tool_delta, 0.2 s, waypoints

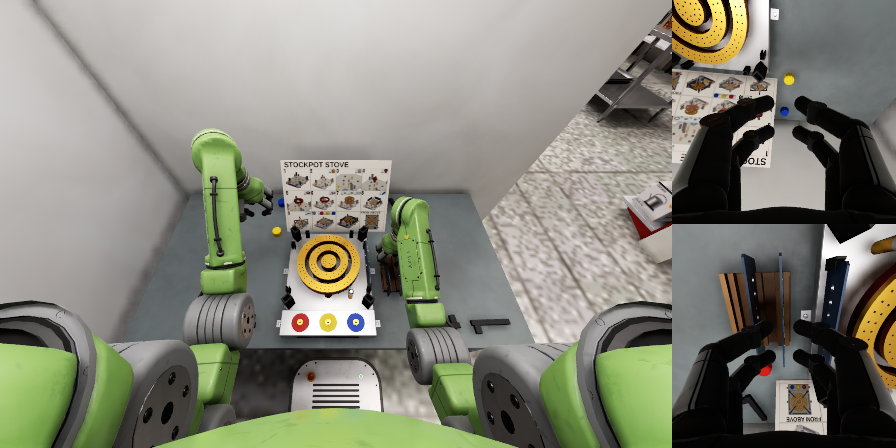R 185 712 352, 0 100 0, -100 0 0, 20, tips 19 -18 147, 18 18 147, -18 18 146, -18 -18 146. L -226 522 423, -1 96 28, -100 0 -7, 20, tips 19 18 146, 18 -18 147, -18 -18 147, -18 18 147. Base. Head 0 55. Camera 846, 0 82 57, 100 0 0

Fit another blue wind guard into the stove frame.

R499499522500500500499t500501500i500500500m500500500r500500500 L500500500500500500501t500500500i500500500m500500500r500501500
